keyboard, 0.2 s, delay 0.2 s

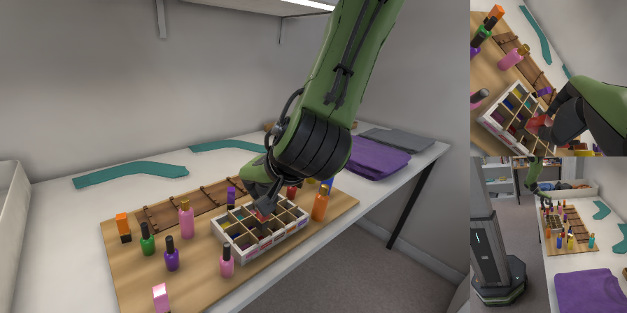R 69 282 354, 27 93 25, -61 -3 79, 7, tips 16 32 124, 16 62 125, 7 45 63, -11 43 56. Base. Camera 418, 2 45 89, 100 -3 0

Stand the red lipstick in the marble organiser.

> a1 f15 w1 k1 e1 x7
